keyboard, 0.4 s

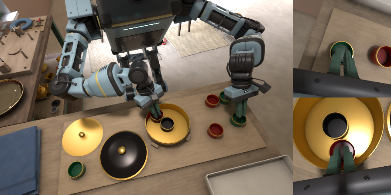R 11 621 345, 30 89 -34, -76 1 -65, 8. L 347 602 327, 17 85 -50, -95 0 -31, 8. Camera 671, -4 82 57, 100 5 0

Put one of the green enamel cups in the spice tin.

R> a24 r62 s17 k1 e3 L> d2 f20 s7
